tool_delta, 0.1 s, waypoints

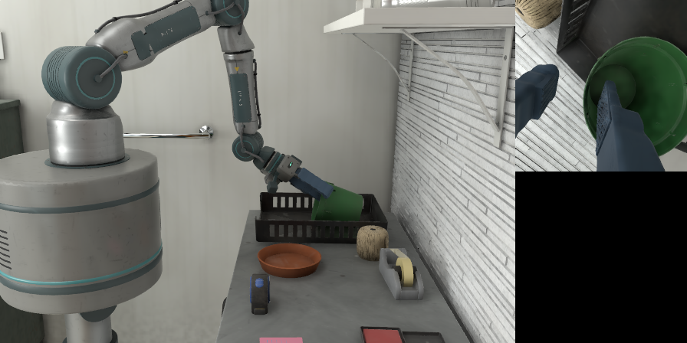R 178 414 1369, 83 55 -14, -16 46 87, 45. Camera 518, 0 24 97, 100 0 0

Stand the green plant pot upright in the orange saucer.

R500493528500500501500
